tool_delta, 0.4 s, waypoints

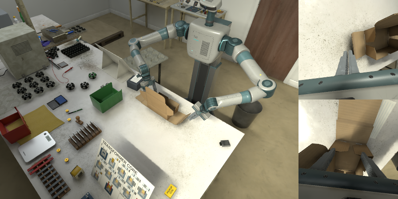R 17 1145 1183, 25 94 -22, 66 0 75, 91. L 305 1135 933, -37 89 27, -65 -46 61, 5. Base. Camera 2015, 0 71 71, 100 1 0

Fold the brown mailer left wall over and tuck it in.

R509504520494502502501 L497518586498500500495 B500500500
